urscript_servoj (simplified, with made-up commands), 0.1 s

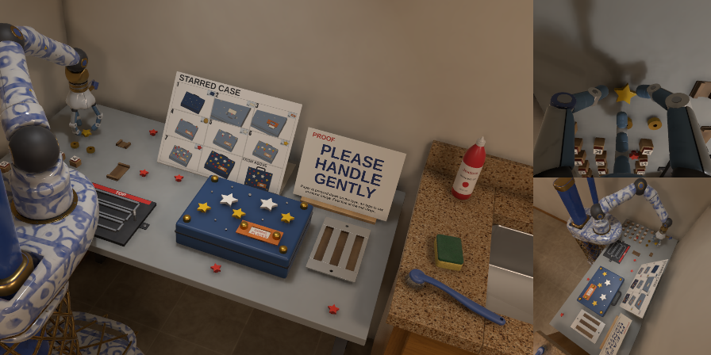R joints -46 64 -43 83 50 53 111, 564 179 34, -1 0 -100, -55 -84 1, 46, tips 0 -31 146, 27 16 147, -27 15 146. Torso joints 580. Base. Camera -899 -744 1215, 76 15 -63, 26 -96 9
servoj([-0.8027, 1.1182, -0.7454, 1.4570, 0.8677, 0.9320, 1.9448])
rq_move(172)
set_thumb([0.000, -0.031, 0.146])
set_index([0.027, 0.016, 0.147])
set_middle([-0.027, 0.015, 0.146])
set_torso([0.580])
set_base([0.000, 0.000, 0.0000])

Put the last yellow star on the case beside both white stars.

servoj([-0.8022, 1.1135, -0.7422, 1.4685, 0.8747, 0.9153, 1.9348])
